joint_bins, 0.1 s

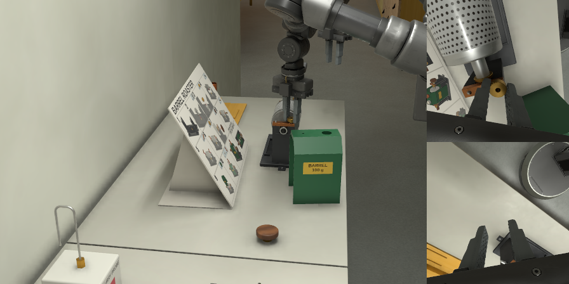R joints 128 39 -119 124 -70 22 110, 442 -270 242, 0 0 -100, -88 48 0, 31. L joints 114 11 -117 110 -62 14 81, 476 93 156, 1 0 -100, -96 28 -1, 22. Torso joints 839. Base. Camera 5 1678 754, 39 -84 -38, -91 -41 -3

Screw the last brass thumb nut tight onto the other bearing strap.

129 128 128 128 128 129 128 72 131 127 123 128 133 131 83 43 127 128 128 128
